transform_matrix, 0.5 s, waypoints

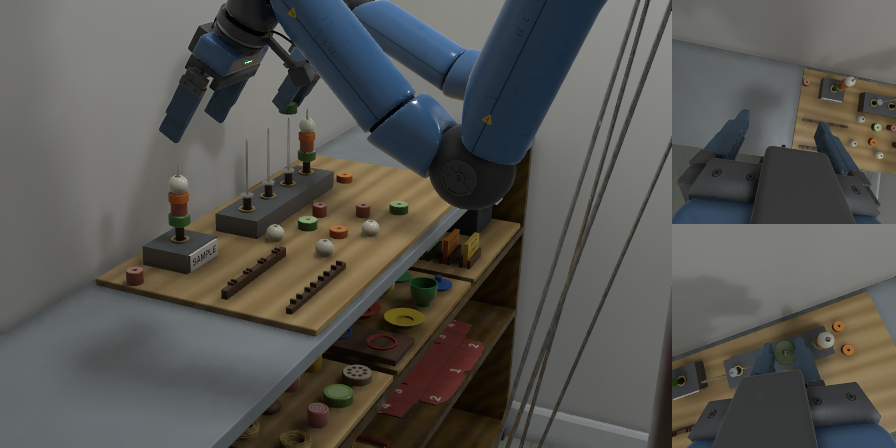R 573 -408 203, 54 -22 -81, -37 -93 0, 31. L 549 118 308, 49 -10 -87, -21 -98 0, 94. Base. Camera 108 1289 651, 20 -91 -36, -97 -22 2
right matrix: 0.754 -0.373 0.541 0.573 -0.303 -0.928 -0.218 -0.408 0.583 0.001 -0.812 0.203; gripper: 0.031
left matrix: 0.846 -0.207 0.490 0.549 -0.181 -0.978 -0.101 0.118 0.501 -0.003 -0.866 0.308; gripper: 0.094
base: 0.000 0.000 0.000

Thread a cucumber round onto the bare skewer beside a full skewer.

right matrix: 0.754 -0.373 0.541 0.573 -0.303 -0.928 -0.218 -0.408 0.583 0.001 -0.813 0.172; gripper: 0.028
left matrix: 0.848 -0.205 0.488 0.549 -0.180 -0.979 -0.099 0.118 0.498 -0.004 -0.867 0.308
